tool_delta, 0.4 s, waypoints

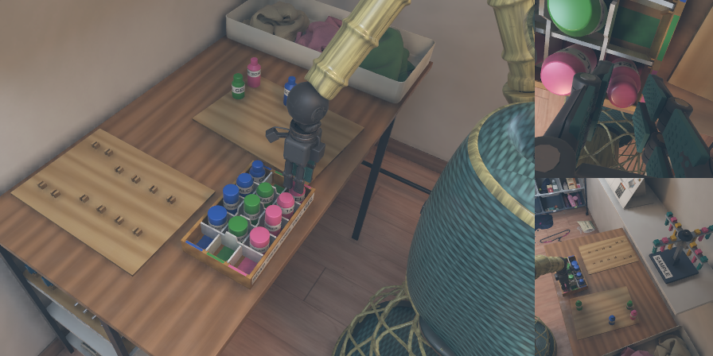R 102 829 757, 0 100 1, 52 -1 85, 32. Camera 1726, 2 74 67, 100 -3 0

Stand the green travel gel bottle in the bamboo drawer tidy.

R553540473500500500528
